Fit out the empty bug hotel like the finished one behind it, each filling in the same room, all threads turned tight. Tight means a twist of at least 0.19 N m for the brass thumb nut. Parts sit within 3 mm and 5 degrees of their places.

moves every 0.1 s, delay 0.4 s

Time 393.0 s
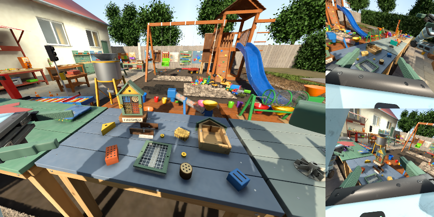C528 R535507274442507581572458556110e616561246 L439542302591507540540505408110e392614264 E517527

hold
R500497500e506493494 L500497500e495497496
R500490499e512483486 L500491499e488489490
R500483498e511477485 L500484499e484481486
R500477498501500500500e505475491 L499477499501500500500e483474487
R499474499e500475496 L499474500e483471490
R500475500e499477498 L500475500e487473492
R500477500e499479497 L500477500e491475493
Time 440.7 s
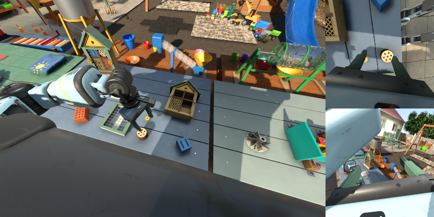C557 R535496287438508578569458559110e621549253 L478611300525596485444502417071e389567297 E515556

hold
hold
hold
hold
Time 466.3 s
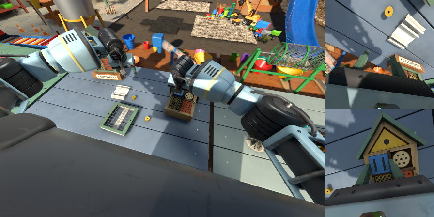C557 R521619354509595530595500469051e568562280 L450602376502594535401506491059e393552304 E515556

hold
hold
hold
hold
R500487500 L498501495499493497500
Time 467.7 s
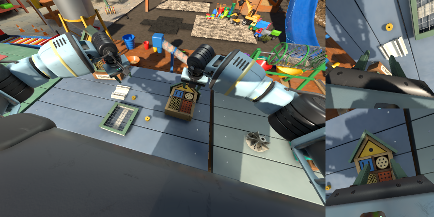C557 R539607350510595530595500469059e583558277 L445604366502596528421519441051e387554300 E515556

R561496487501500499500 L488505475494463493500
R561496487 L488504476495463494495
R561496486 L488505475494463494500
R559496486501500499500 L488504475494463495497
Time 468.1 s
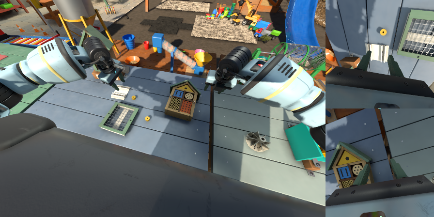C557 R565606344511594531595500469059e604558267 L440606355501598522466521408047e381555294 E515556

R550497488e522493474 L488504475495462496500
R539497491 L488504475495462497500
R527498495 L487504475495462497500
R515499497 L488505476495463498495
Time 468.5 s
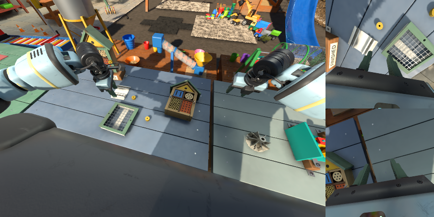C557 R592604338511594532595499469059e619556253 L435608344501599514520514403039e375555289 E515556

R506500499 L488508476495463498500
L489510477495465499500
R500500500 L491515482496474500500
L495518490498485500500
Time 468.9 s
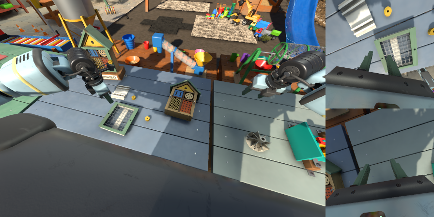C557 R607603335512594533595499469059e626554244 L430609333500600507570505428035e369554283 E515556

L498514496499493500500
L500507499500497500500
L500502500
hold
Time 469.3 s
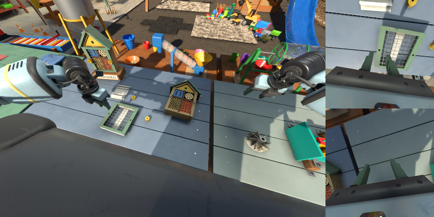C557 R608603334512594533595499469059e627554244 L426613325500600502593501462034e365553277 E515556

hold
hold
L500512500e502501502
L501523499e502503502
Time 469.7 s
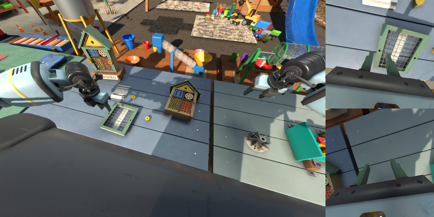C557 R608603334512594532595498469059e627554244 L425617324500600501595501469034e365554276 E515556

L501523500
L500517500
L500511500
L500507500
hold
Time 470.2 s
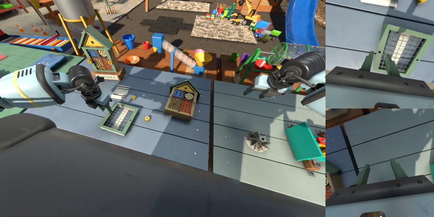C557 R608603334512594533595499469059e627554244 L425622324500600501595501469034e366555277 E515556

hold
L499502500500500500465
hold
hold
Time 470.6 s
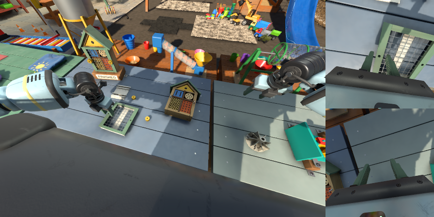C557 R608603334512594532595498469059e627554244 L425628324500600501595501469034e366557277 E515556

hold
hold
hold
L500488500
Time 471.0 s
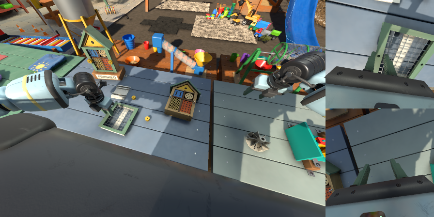C557 R608603334512594532595499469059e627554244 L425628324500600501595500469019e366557277 E515556

L500474500
L503461501
L510458502
L529468508
L549483514
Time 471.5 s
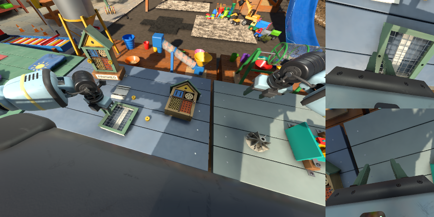C557 R608603334512594532595498469059e627554244 L425626324500600501595501469019e366556277 E515556

L561494516e543517545
L564498517
L563499516
L563500516
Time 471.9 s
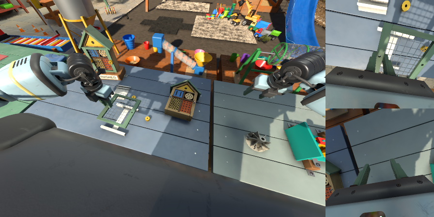C557 R608603335512594533595498469059e627554244 L431610326500600502595500469019e368554281 E515556

L564500516
L564500516
L564499516
L562500516
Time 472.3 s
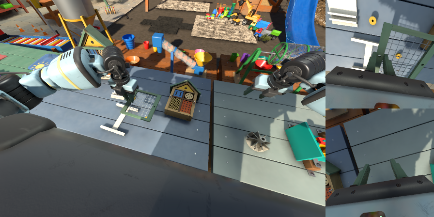C557 R608603334512594532595498469059e627554244 L461608333500600501595500469019e388561299 E515556

L561500516
L556501515
L540506511501501499500
L522512506
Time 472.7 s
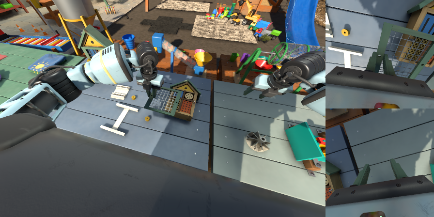C557 R608603334512594532595498469059e627554244 L485608340500600500595501469019e414564310 E515556

L508511503
L503505501
L501502501
hold
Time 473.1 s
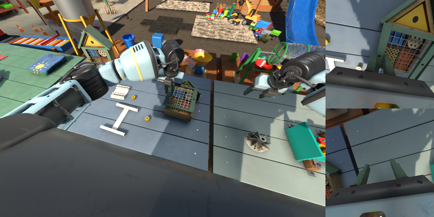C557 R607603334512594532595499469059e626554244 L508610346500600501595500468019e438563313 E515556

hold
hold
hold
L500501499
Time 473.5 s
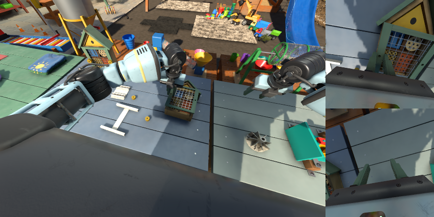C557 R608603334512594532595498469059e627554244 L510612346500600501595500468019e440564313 E515556

L499502499
L499503500
hold
L500502500
L500502499
L500502499
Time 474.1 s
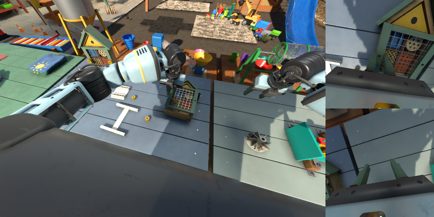C557 R608603334512594532595499469059e627554244 L510613346500600501595500468019e440564313 E515556

L500502499
L500503499
L500504499
L499507499499500501500
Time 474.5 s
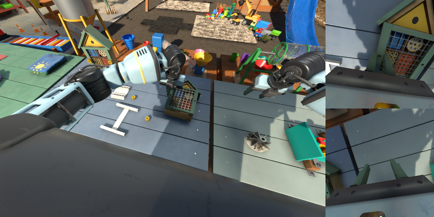C557 R608603334512594532595498469059e627554244 L510614346500600501595500468019e440564313 E515556

L500507499
L500506500
L500506500
L500504500
hold
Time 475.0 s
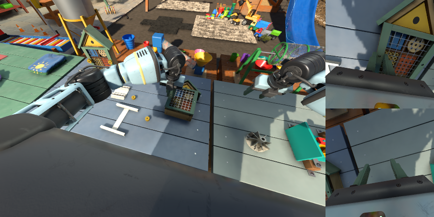C557 R608603334512594532595498469059e627554244 L510615346500600501595500468019e440565312 E515556

hold
L500500500500500500510
L500500500500500500508
hold
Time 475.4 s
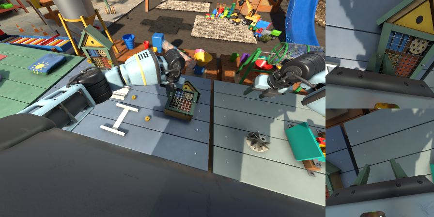C557 R608603334512594532595498469059e627554244 L510618346500600501595500468019e441566312 E515556

hold
hold
hold
L497487498500499500500
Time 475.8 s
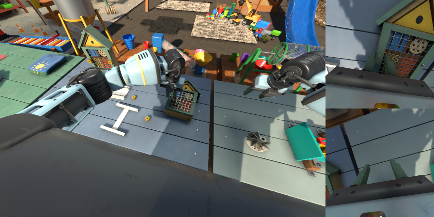C557 R608603334512594532595498469059e627554244 L510618346500600501595500468027e440566312 E515556

L492475493500496500505
L477478480500489500500
L461490466500482500505
L451498459500477500500
L449502457499476500505
L452508458499477500500
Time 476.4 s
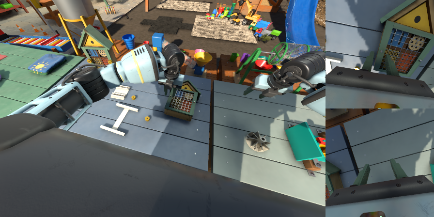C557 R608603334512594532595499469059e627554244 L507611344500600501596500472032e438564313 E515556

L458514463499480501500
L473520476499488501500
L489522490499495500500e487506491
L498516497
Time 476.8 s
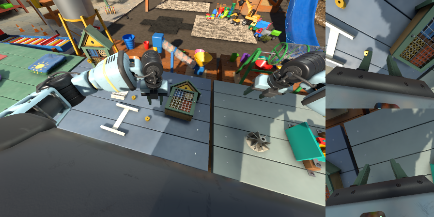C557 R608603334512594532595499469059e627554244 L487610327500600501600499505042e416568309 E515556

L499508499
hold
hold
hold
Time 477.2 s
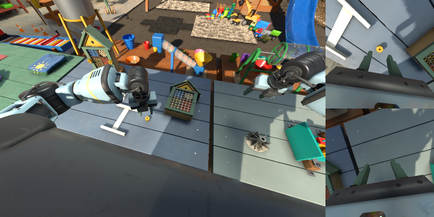C557 R608603334512594533595499469059e627554244 L478618319500600501598500520042e403573303 E515556

L501512501
L501523501
L501524501
L500518501
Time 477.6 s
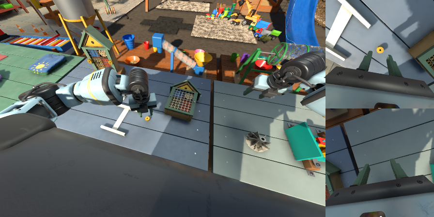C557 R608603334512594532595498469059e627554244 L478620318500600501598500520042e403573302 E515556

L500515500
L500513499
L500507500
L500502500
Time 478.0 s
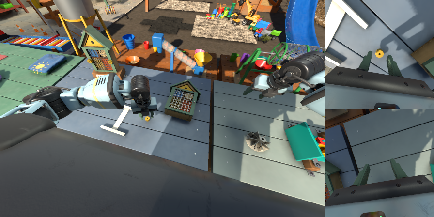C557 R608603334512594532595498469059e627554244 L478628319500600501598500520042e403576301 E515556

hold
hold
L500500500500500500460
L500500500500500500460
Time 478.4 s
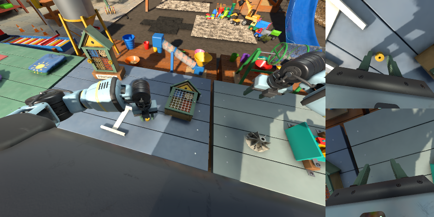C557 R608603334512594532595498469059e627554244 L478632319500600501598500520042e403578300 E515556

L500500500500500500465
hold
hold
hold
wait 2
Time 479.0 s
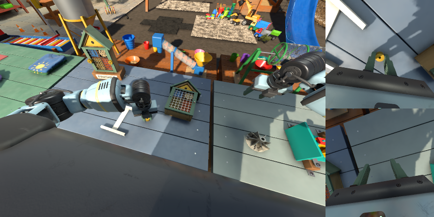C557 R608603334512594532595498469059e627554244 L478632319500600501598500520023e403578300 E515556

L500487500
L500473501
L500461501
L502457502500497501500
L512460510500488501500e516482515
L523470519499477500500e524478519
L531484527499468500500e533485517
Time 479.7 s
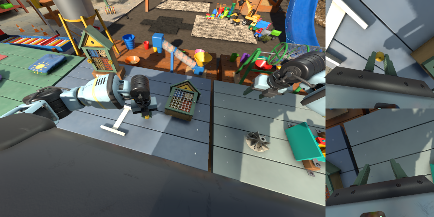C557 R608603334512594532595498469059e627554244 L478625319500600501598500520023e403576301 E515556

L535494531500464500500e538495512
L536500531501462500500
L536501532501462500500
L536501532501462500500
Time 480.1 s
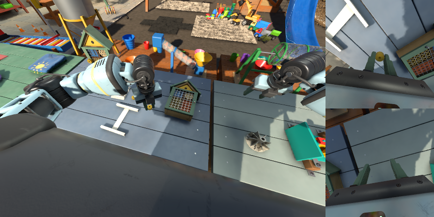C557 R608603334512594532595498469059e627554244 L485609324500600500591500543023e409568307 E515556

L535502531501464500500
L526507523501473499500
L515512514501483499500
L507511507501492500500
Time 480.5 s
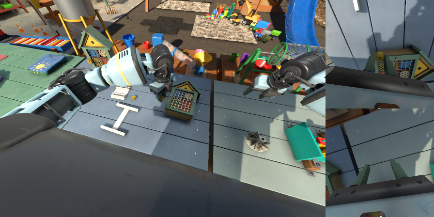C557 R608603334512594532595498469059e627554244 L500609338499600499554501584023e426567311 E515556

L503506503501497500500
hold
L500501500
hold
